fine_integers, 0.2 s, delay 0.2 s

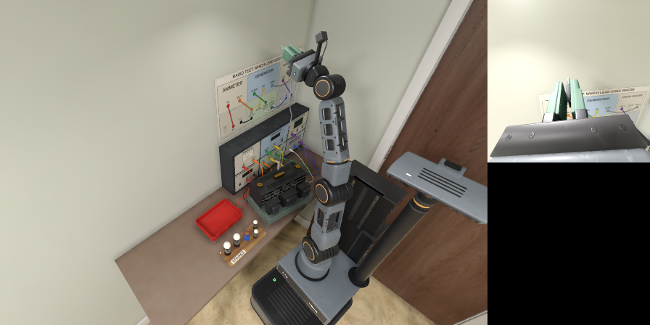R 4 -368 774, -2 -97 25, -98 6 16, 10. Base. Camera 615 190 1039, -45 -58 -68, -80 60 1
423,-36760,77443,10675,-9210,11629,1036,0,0,0

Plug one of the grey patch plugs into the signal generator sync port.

-9571,-36367,77286,8803,-9806,9236,0,-2,0,-3
